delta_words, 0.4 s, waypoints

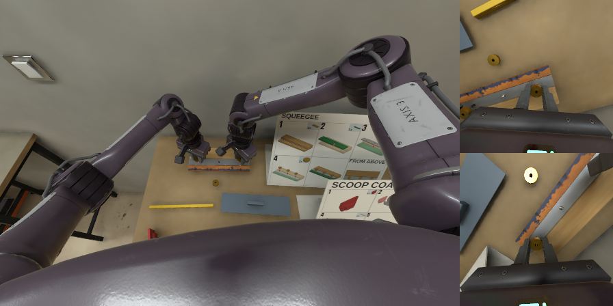R 41 688 366, 0 100 0, -66 0 75, 24. L -128 688 367, 0 100 0, -91 0 42, 23. Base. Head -8 60. Camera 1584, 0 87 50, 100 0 0

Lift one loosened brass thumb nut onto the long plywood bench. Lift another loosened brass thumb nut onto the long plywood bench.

R up 9 close 12 L up 9 tipaway 0 close 10 B500500500 E499500
